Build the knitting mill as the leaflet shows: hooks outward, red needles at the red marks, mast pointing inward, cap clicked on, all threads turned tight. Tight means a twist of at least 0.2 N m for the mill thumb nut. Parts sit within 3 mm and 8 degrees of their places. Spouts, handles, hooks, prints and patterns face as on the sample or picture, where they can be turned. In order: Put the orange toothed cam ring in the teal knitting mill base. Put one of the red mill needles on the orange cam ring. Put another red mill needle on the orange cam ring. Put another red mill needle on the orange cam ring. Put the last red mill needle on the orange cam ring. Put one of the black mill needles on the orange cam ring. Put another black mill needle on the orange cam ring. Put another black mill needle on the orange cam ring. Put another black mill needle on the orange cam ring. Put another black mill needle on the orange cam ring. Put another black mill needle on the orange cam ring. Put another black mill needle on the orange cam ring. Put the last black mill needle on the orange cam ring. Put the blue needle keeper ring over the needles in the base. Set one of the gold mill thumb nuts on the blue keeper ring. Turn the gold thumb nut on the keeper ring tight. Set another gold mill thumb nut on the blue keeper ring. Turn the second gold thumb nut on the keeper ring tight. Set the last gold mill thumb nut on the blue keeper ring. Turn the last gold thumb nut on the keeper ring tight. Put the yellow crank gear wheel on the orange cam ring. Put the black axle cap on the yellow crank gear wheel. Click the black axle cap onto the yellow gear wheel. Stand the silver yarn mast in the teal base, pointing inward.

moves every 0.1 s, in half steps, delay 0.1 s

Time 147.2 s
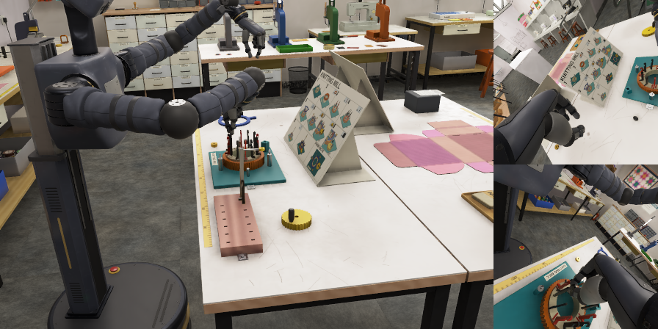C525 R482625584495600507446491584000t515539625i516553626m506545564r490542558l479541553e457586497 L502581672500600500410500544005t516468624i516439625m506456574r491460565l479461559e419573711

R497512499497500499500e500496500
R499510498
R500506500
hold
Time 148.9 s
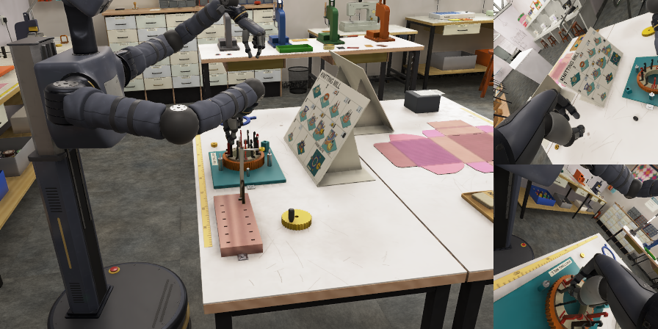C525 R482634584496600506446493584000t515539625i516554626m506545564r490542558l479541553e457590497 L502581672500600500410500544005t516468624i516439625m506456574r491460565l479461559e418573711

Rt500497500i499503500
Rt500496500i499504500
Rt500495500i499506500m500500502r500500502l500498502
Rt500497500i499504500m500497505l500499504
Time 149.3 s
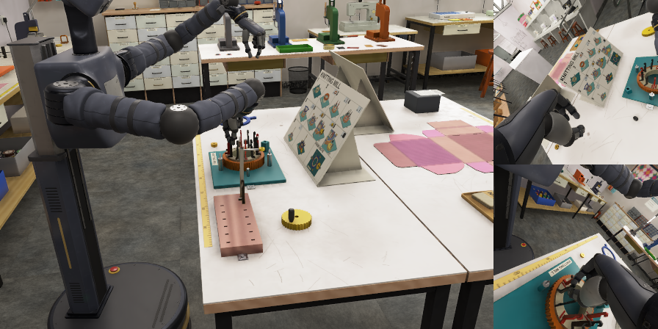C525 R482634584496600506446493584000t515535625i516557625m506545564r490542558l479541553e457590497 L502581672500600500410500544005t516468624i516439625m506456574r491460565l479461559e418573711

Rm500498505r500499506
Ri500501500m500500503l500500503
Rm500500502r500499505
Rm500500502r500500502l500500502
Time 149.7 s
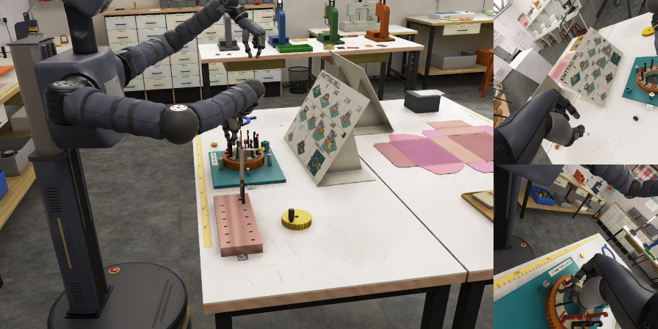C525 R482634584496600506446493584004t515533625i515561625m506543570r490541563l478540557e457590497 L502581672500600500410500544005t516468624i516439625m506456574r491460565l479461559e418573711

R500496500m500500502r500500502
R500484500m500500502r500500501l501500501
R498468497m500500502
R495446477503504501500m500500502l501499501e493468474
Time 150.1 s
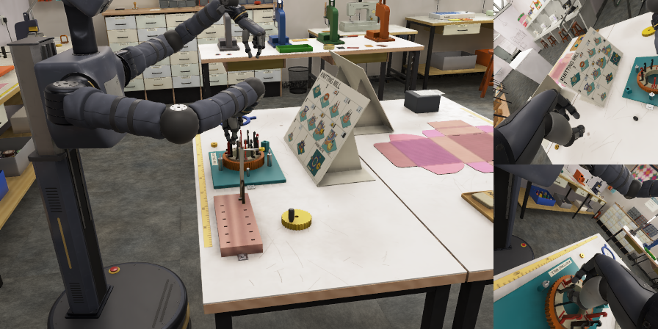C525 R482632584496600506446493584005t515532625i516561625m506543572r490540566l478540559e457589497 L502581672500600500410500544005t516468624i516439625m506456574r491460565l479461559e418573711

R494432449503508501500m500501502e479466449
R491442416504514502500e463480419 Le498496501
R487464390505518504500e446490401
R485484377505522504500e429502393
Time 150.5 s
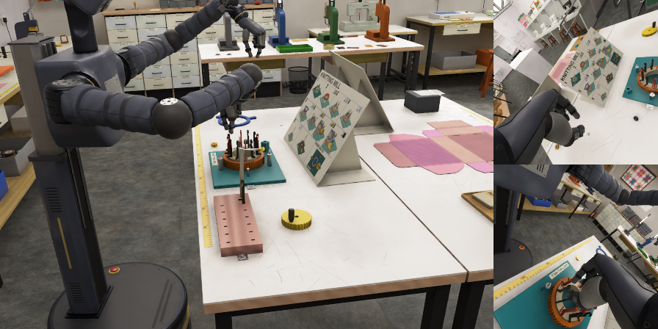C525 R481620574496600508451491587005t515532625i516561625m507543574r490540566l479539560e453583487 L502581672500600500410501544005t516468624i516439625m506456574r491460565l479461559e418572712

R487490375507522503500e422506400
R484498375507520503500e416506409
R487500375507520503500
R494498376507522503500
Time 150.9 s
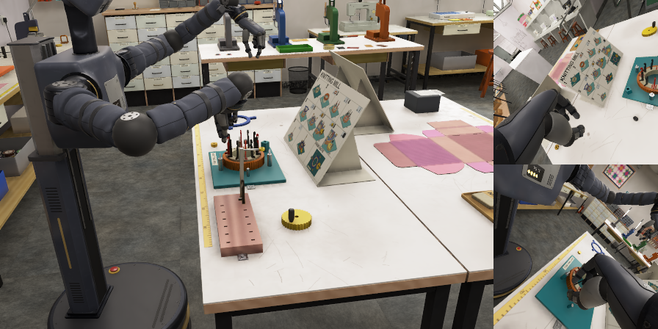C525 R477618547496599514466486593005t515532625i516561625m507544575r490540566l479539560e436584465 L502581672500600500410500544005t516468624i516439625m506456574r491460565l479461559e418572712

R505500378507524503500
R530500391507526503500
R555504408507526503500e481498489
R572520442507520503500
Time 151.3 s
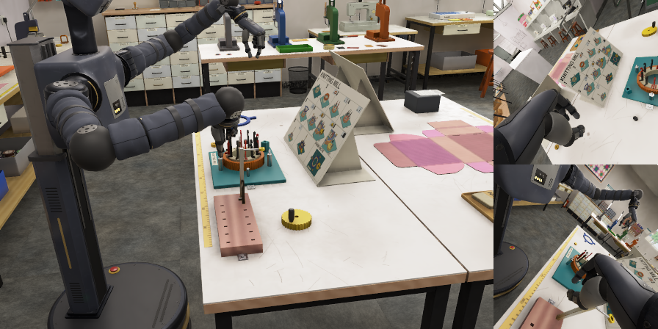C525 R479617521497598520484480597005t515532625i516561625m507544575r490540566l479539560e419586453 L502581672500600500410500544005t516468624i516439625m506456574r491460565l479461559e418572712

R575538476506514501500
R547566496
R517582501499502498500
R500568500
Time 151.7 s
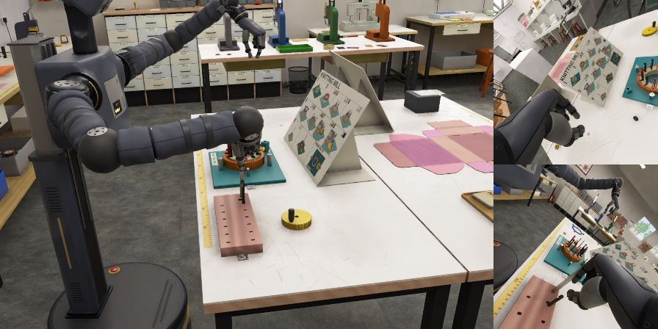C525 R493626513498597525495475597005t515532625i516561625m507544575r490540566l479539560e424589456 L503581672500600500410500544005t516468624i516439625m506456574r491460565l479461559e418572712

R498542501t500505500i500496500
R498520501t500506500e503500501
Rt500506500i500495500
R500498500t500506500i500495500
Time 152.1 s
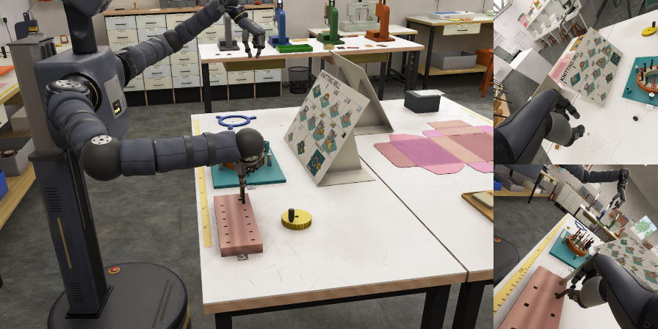C525 R493636513499597524495476597000t515536625i516558626m507544575r490540566l479539560e424592456 L502581672500600500410500544005t516468624i516439625m506456574r491460565l479461559e418572712

Rt500505500i500495500
Rt500503499i500498499
Rt501506497i501494497m500500498r500500498l500500499
Rt501508497i501492497m500500497r500500497l500500497
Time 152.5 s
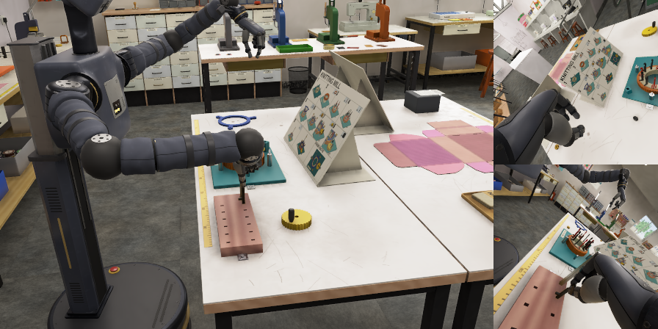C525 R493636513499597524495476597000t515540625i516556626m507544575r490540566l479539560e424592456 L502581672500600500410500544005t516468624i516439625m506456574r491460565l479461559e418572712

Rm500500497r500500497
Rm500500497r500500497l501501497
Rm500500497r500500497
Rm500500497r500500497l501501498
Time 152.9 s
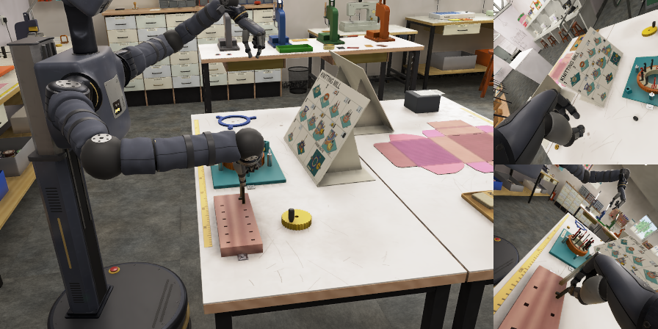C525 R493636513499597524495476597000t515540624i516555626m507544570r490540562l479540556e424592456 L502581672500600500410500544005t516468624i516439625m506456574r491460565l479461559e418572712

Rm500500497r500500497l500500498
R500498500
R500482500m500500497r500501498l500501498
R500460500
R500426500
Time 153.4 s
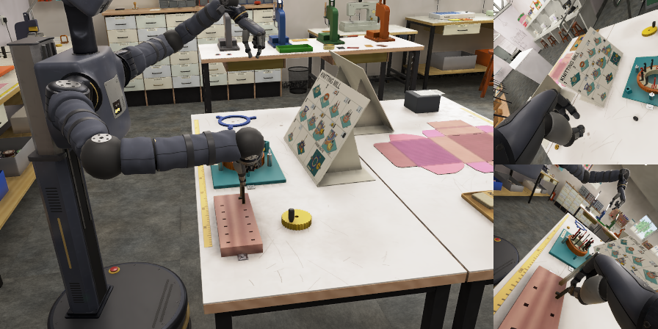C525 R493635513499597524495476597000t515540624i516555626m507544567r490540559l479540553e424591456 L502581672500600500410500544005t516468624i516439625m506456574r491460565l479461559e418572712

R498398501m500501499r500501499
R499378503e508454502
R499370503500502500500
R497368507
